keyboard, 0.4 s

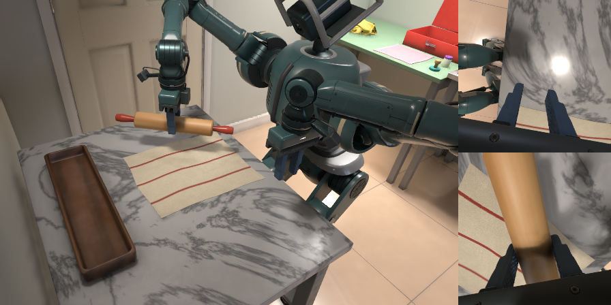R -123 513 798, 0 100 1, 11 -1 99, 45. L 161 485 583, -1 100 -1, -85 -1 -53, 32. Base. Camera 595, 4 60 80, 100 -6 0

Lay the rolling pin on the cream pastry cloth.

R> d32 f5 s26 e16 x10
